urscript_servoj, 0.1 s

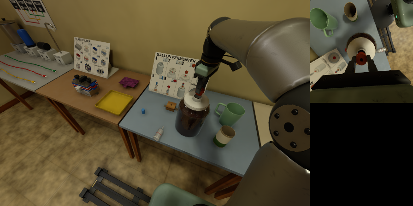R joints -36 9 -19 91 3 81 129, 468 156 310, 0 0 -100, -93 37 0, 31. Torso joints 396. Base. Camera 7 181 649, 64 27 -72, 39 -92 0
servoj([-0.6328, 0.1603, -0.3274, 1.5866, 0.0536, 1.4075, 2.2465])
rq_move(182)
set_torso([0.396])
set_base([0.000, 0.000, 0.0000])

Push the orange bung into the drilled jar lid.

servoj([-0.6322, 0.1636, -0.3271, 1.5909, 0.0540, 1.3998, 2.2464])
rq_move(204)
